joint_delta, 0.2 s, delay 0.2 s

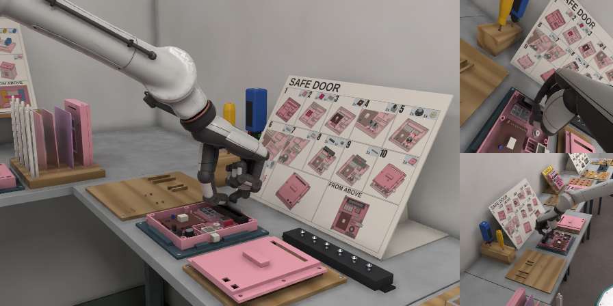R joints 61 12 106 -2 30 -15, 384 -534 29, 0 1 -100, 53 -84 -1, 0, tips 24 54 154, 26 80 157, 10 63 92, -14 60 81, -31 58 74. Torso joints 285. Base. Camera -509 -517 362, 97 -2 -25, -2 -100 1

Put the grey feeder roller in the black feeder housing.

R491500509453485556500t501504498i501496497m500500500r500500500l500500500 B500500500
